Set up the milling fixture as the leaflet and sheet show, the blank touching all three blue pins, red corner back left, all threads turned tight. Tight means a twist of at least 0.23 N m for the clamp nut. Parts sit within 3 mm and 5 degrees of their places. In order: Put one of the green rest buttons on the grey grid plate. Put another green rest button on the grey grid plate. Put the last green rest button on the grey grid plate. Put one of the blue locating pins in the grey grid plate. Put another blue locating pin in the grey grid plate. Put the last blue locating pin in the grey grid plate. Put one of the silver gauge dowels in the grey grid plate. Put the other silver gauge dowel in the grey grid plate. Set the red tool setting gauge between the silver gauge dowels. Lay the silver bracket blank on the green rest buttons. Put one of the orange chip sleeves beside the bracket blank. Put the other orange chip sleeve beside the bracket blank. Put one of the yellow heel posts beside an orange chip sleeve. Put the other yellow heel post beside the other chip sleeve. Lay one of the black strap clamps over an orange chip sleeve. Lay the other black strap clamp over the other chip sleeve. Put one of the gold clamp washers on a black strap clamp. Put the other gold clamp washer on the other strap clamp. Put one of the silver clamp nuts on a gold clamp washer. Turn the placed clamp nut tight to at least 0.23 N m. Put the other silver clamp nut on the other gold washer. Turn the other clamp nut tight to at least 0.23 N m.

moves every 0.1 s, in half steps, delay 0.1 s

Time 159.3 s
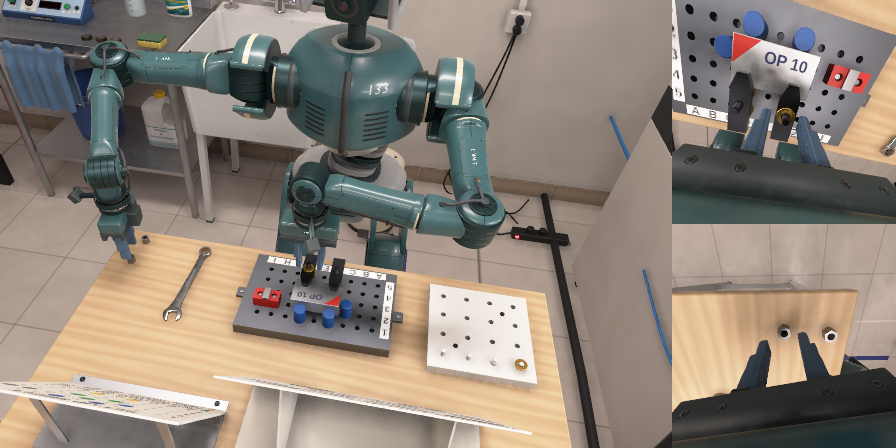C543 R394716449499600500495500600035e382640520 L497700430500600500401500515033e571651416

L588472461500490500500
L597484458500488500500
L598494456500488500500
L601498456500488500503
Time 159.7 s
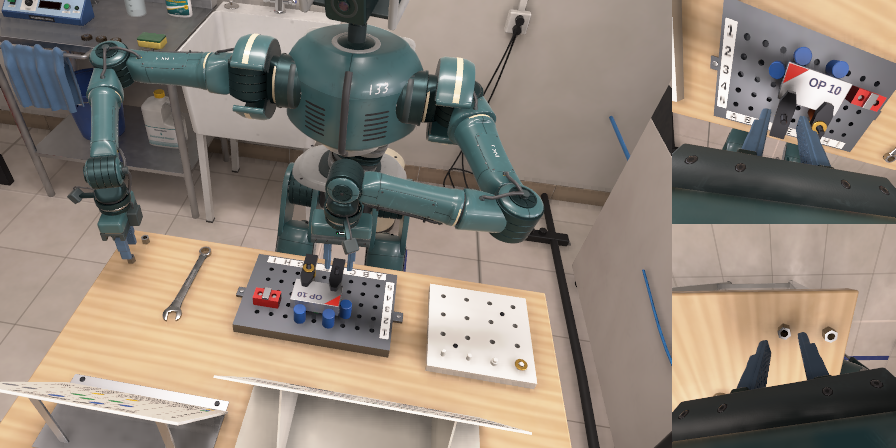C543 R394716449499600500495500600035e382640520 L514694423500600500400500508033e589648417

L601504456501488498500
L601506456501488498500
L600508455500488500500
L600510455500486500500
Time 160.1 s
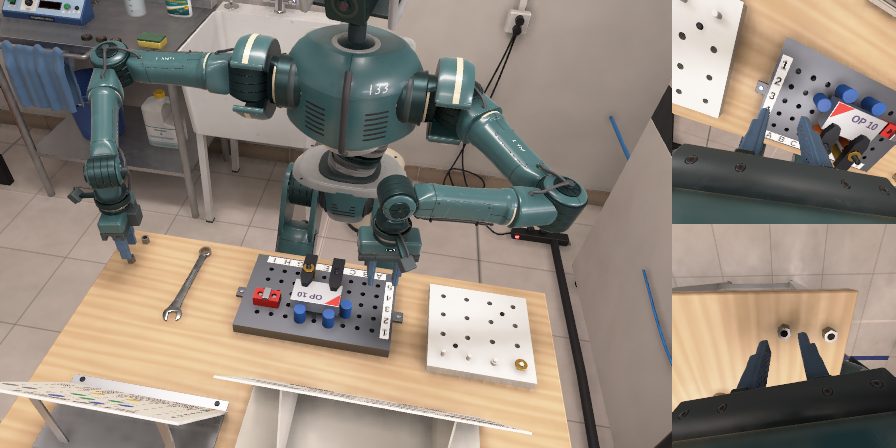C543 R394716449500600500495500600035e382640520 L535695413500600500400500499036e609647425

L598514456500486500500
L601516456501488498500
L598516456498488499500
L598518456498488499500
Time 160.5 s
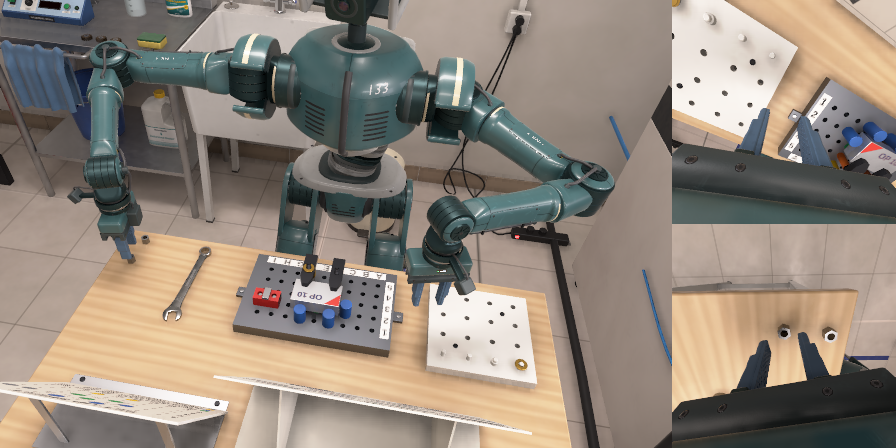C543 R394716449499600500495500600035e382640520 L559698403500600500401500488036e627647439

L597520458500488500500
L597524455500488500503
L597528458498488499500
L595530459498488499500
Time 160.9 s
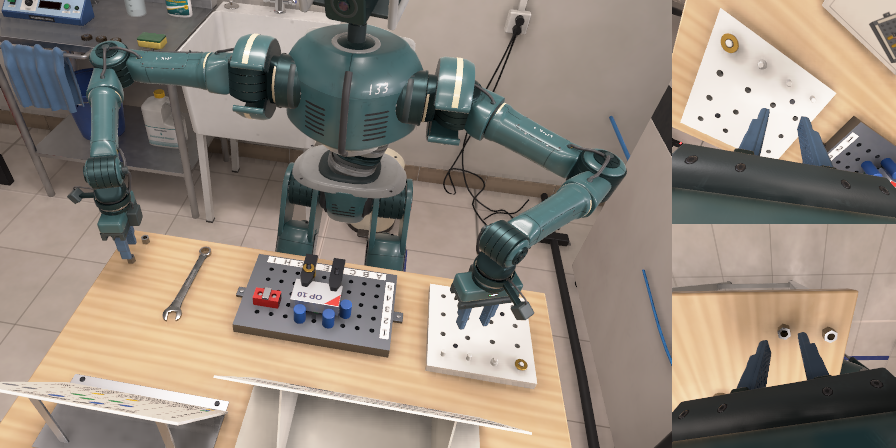C543 R394716449499600500495500600035e382640520 L577702395499600500402499480039e633647446

L591536461500488500500
L580542465500490500500
L556542476499492497500
L529534486
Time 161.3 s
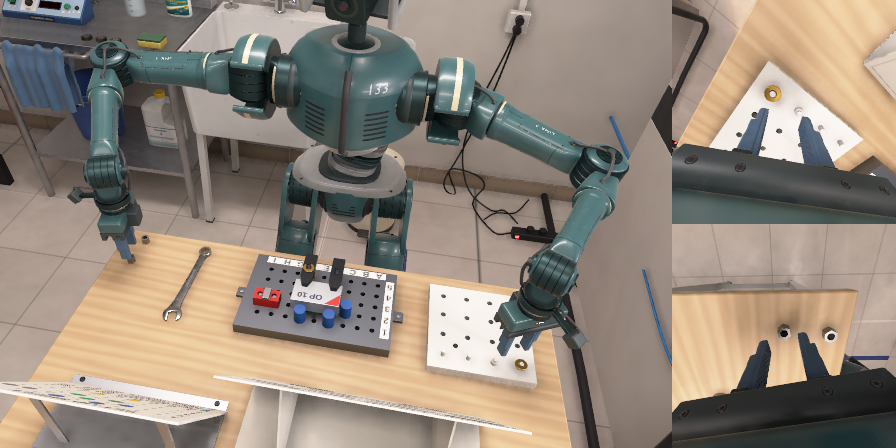C543 R394716449499600500495500600035e382640520 L596710386499600500404499472039e636647450

L512520494
hold
hold
hold
